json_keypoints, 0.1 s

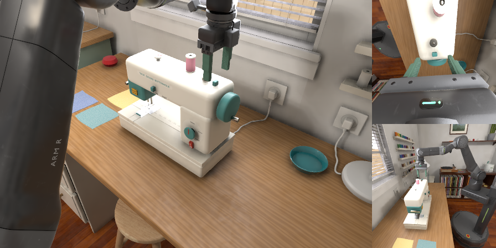R 424 541 337, 0 0 -100, 71 71 0, 70. Camera 300 -93 674, 5 78 -63, 100 -7 0
{"arm": {"points": [424.2, 541.1, 457.3, 392.3, 509.5, 337.2, 455.9, 573.2, 337.3]}}

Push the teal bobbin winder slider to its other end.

{"arm": {"points": [412.6, 538.3, 498.5, 380.7, 506.6, 378.4, 444.3, 570.2, 378.5]}}
